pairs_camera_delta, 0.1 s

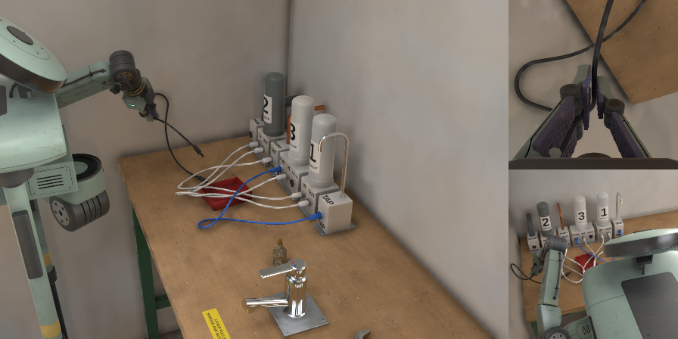R -322 -168 1787, 14 45 88, -28 87 -40, 5. Base. Camera 949, 1 -86 -51

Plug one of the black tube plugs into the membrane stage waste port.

position x=-21 y=+21 z=+8 rotation rx=-4.3 ry=-6.4 rz=-7.3 grip=-5 | base forward=+0 left=+0 turn_left=+0.0
